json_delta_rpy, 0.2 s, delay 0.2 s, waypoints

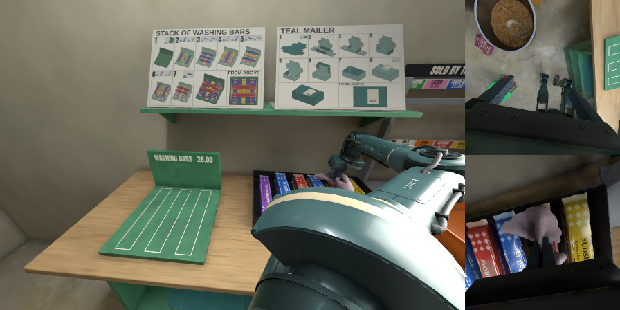R 32 -827 101, 10 -21 -97, -89 -46 1, 4. L 423 228 361, 0 0 -100, 0 -100 0, 110. Base. Head -55 26. Camera 82 -76 507, 52 -74 -44, -82 -57 0

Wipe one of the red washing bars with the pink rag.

{"right": {"position": {"x": 0.3, "y": -0.4, "z": -13.7}, "rotation": {"roll": -0.1, "pitch": 0.0, "yaw": 0.0}, "grip": 0.00}, "left": {"position": {"x": -0.3, "y": 0.3, "z": 0.1}}, "base": {"forward": -0.2, "left": 0.4, "turn_left": 0.0}}
